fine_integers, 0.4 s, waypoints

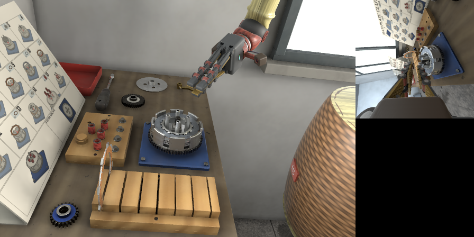R 470 -54 962, 40 85 -34, -14 -31 -94, 13. Base. Camera 432 551 1256, 11 -83 -55, -97 -20 12
46990,-5385,96168,-18836,4155,-3005,1300,0,0,0

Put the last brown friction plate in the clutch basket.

47116,-5366,97387,-19135,4178,-2836,1300,-3,-7,-1
